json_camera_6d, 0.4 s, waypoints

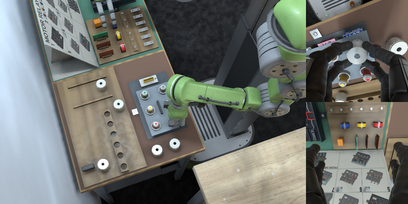R -186 -354 1276, -1 37 93, 33 88 -35, 126, tips 18 -74 147, 18 74 147, -18 74 147, -18 -74 147. L 84 54 1262, -1 37 93, -2 93 -37, 15, tips 19 16 145, 18 -15 145, -18 -16 145, -18 16 146. Base. Camera 1261, 1 -37 -93
{"right": {"position": [-0.186, -0.354, 1.276], "rotation": [0.944, -0.302, 0.133, 0.330, 0.878, -0.347], "gripper": 0.126, "thumb": [0.018, -0.074, 0.147], "index": [0.018, 0.074, 0.147], "middle": [-0.018, 0.074, 0.147], "ring": [-0.018, -0.074, 0.147]}, "left": {"position": [0.084, 0.054, 1.262], "rotation": [1.000, 0.025, 0.001, -0.022, 0.928, -0.372], "gripper": 0.015, "thumb": [0.019, 0.016, 0.145], "index": [0.018, -0.015, 0.145], "middle": [-0.018, -0.016, 0.145], "ring": [-0.018, 0.016, 0.146]}, "base": [0.000, 0.000, 0.000]}

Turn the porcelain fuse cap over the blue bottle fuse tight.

{"right": {"position": [-0.185, -0.354, 1.276], "rotation": [0.944, -0.304, 0.129, 0.330, 0.877, -0.350], "gripper": 0.126, "thumb": [0.018, -0.074, 0.147], "index": [0.018, 0.074, 0.147], "middle": [-0.018, 0.074, 0.147], "ring": [-0.018, -0.074, 0.147]}, "left": {"position": [0.084, 0.053, 1.261], "rotation": [0.586, 0.756, -0.293, -0.811, 0.540, -0.225], "gripper": 0.001, "thumb": [0.018, 0.007, 0.141], "index": [0.018, 0.001, 0.138], "middle": [-0.018, -0.001, 0.139], "ring": [-0.018, -0.002, 0.138]}, "base": [-0.001, 0.000, 0.000]}
